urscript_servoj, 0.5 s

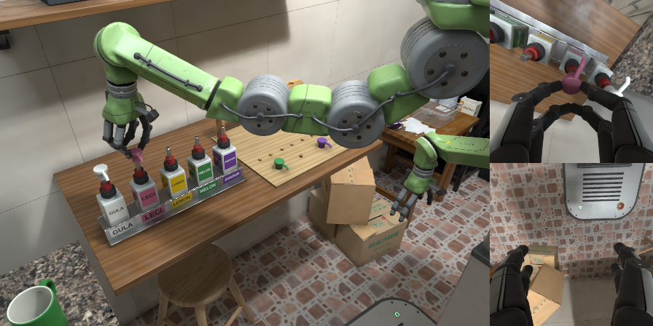R joints -3 -52 49 73 156 83 69, 251 -187 713, 0 0 -100, 0 100 0, 126, tips 18 -74 147, 18 74 147, -18 74 147, -18 -74 147. L joints 46 46 34 37 132 136 22, 524 641 1127, 16 9 -98, -47 88 1, 23, tips 18 19 145, 18 -20 146, -18 -5 140, -18 4 140. Torso joints 791. Base. Camera -244 773 1584, 70 -41 -58, -53 -85 -3
servoj([-0.0557, -0.9011, 0.8549, 1.2666, 2.7260, 1.4468, 1.2106]) # right
rq_move(0) # right
set_thumb([0.018, -0.074, 0.147]) # right
set_index([0.018, 0.074, 0.147]) # right
set_middle([-0.018, 0.074, 0.147]) # right
set_ring([-0.018, -0.074, 0.147]) # right
servoj([0.8044, 0.8052, 0.6000, 0.6397, 2.3018, 2.3760, 0.3777]) # left
rq_move(209) # left
set_thumb([0.018, 0.019, 0.145]) # left
set_index([0.018, -0.020, 0.146]) # left
set_middle([-0.018, -0.005, 0.140]) # left
set_ring([-0.018, 0.004, 0.140]) # left
set_torso([0.791])
set_base([0.000, 0.000, 0.0000])

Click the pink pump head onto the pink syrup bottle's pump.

servoj([-0.0617, -0.8979, 0.8557, 1.2643, 2.7233, 1.4506, 1.2155]) # right
servoj([0.8053, 0.7929, 0.5562, 0.6636, 2.3392, 2.3220, 0.4122]) # left
rq_move(239) # left
set_thumb([0.018, -0.019, 0.123]) # left
set_index([0.018, 0.031, 0.110]) # left
set_middle([-0.018, 0.028, 0.116]) # left
set_ring([-0.018, -0.029, 0.115]) # left
set_base([0.000, 0.000, -0.0002])
